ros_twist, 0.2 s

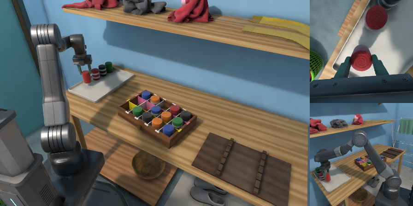R 640 199 112, 8 3 -100, 34 -94 0, 51. Base. Camera -441 -540 768, 78 19 -60, 24 -97 1

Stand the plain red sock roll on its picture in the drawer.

twist: {linear: {x: -0.070, y: -0.173, z: 0.119}, angular: {x: 0.00, y: 0.00, z: 0.00}}
gripper: {position: 0.036}
cmd_vel: {linear: {x: 0.000, y: 0.000}, angular: {z: 0.00}}
